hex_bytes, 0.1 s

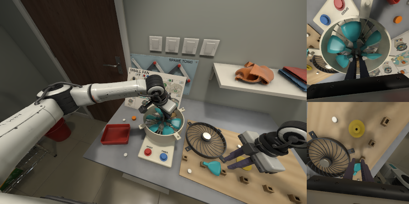R 342 510 154, -21 98 1, -5 0 -100, 22. L 77 436 368, 28 92 27, -69 0 73, 11. Base. Head 10 42. Camera 586, 0 67 74, 100 0 0

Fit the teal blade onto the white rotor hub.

75383080983A7AC8C2D39800800800800800800FFF800800800800800
